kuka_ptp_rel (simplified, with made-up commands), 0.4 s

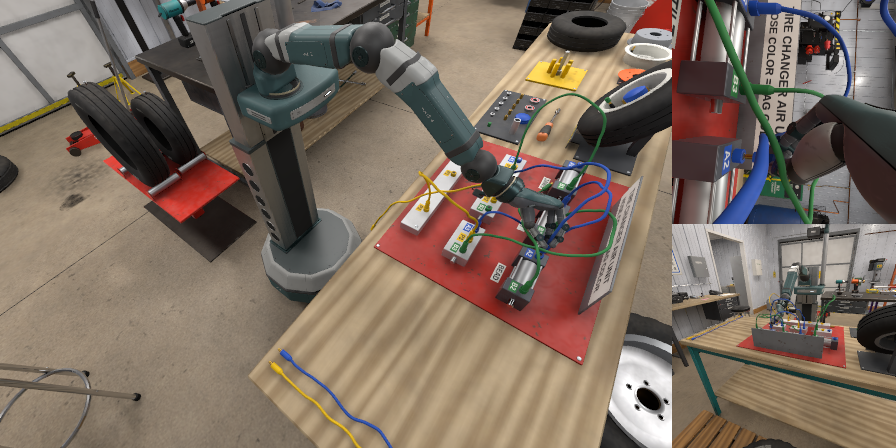R joints -2 72 58 -19 -54, 893 11 967, 62 -46 -63, 71 67 21, 2, tips 12 33 125, 24 51 126, 7 49 125. Torso joints 738. Base. Camera 808 -576 1570, -45 44 -78, 77 63 -8

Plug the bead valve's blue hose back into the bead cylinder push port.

PTP_REL {A1 -0.03, A2 0.78, A3 -0.54, A4 -0.25, A5 0.01}
GRIP(0.0)
